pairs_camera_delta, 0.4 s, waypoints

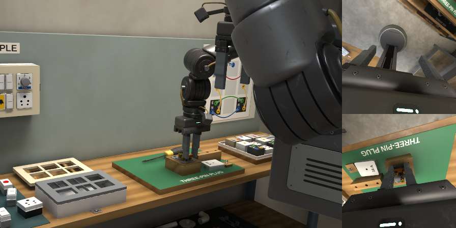R 60 124 1306, -7 97 22, -78 8 -62, 25. L 133 -71 890, -7 97 22, 56 -14 81, 110. Camera 1344, 7 -97 -22

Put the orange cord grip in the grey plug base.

R: position x=+0 y=+8 z=+2 grip=-3 | L: position x=+0 y=+0 z=+0 rotation rx=+0.0 ry=-0.1 rz=+0.0
